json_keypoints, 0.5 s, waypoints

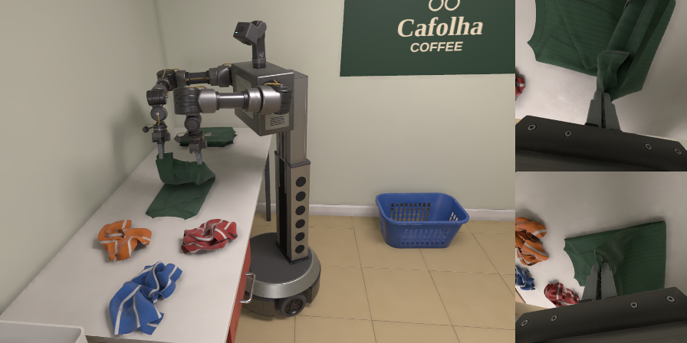R 547 -102 1002, 14 28 -95, -42 -85 -31, 4. L 386 22 993, -4 -8 -100, -45 -89 9, 2. Base. Camera 669 1566 1723, -31 -83 -46, -93 37 -4
{"right": {"points": [529.9, -135.4, 1115.7, 551.7, -92.3, 1005.2, 541.7, -112.4, 997.9]}, "left": {"points": [390.8, 30.7, 1112.1, 380.8, 11.7, 993.5, 390.9, 31.6, 991.6]}, "base": [0.0, 0.0, 0.000]}

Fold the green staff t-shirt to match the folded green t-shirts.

{"right": {"points": [516.3, -181.1, 1115.9, 541.1, -141.4, 1004.9, 531.0, -157.9, 998.6]}, "left": {"points": [391.9, -2.0, 1111.5, 381.2, -19.8, 992.9, 391.7, -2.8, 991.1]}, "base": [0.0, 0.0, 0.074]}
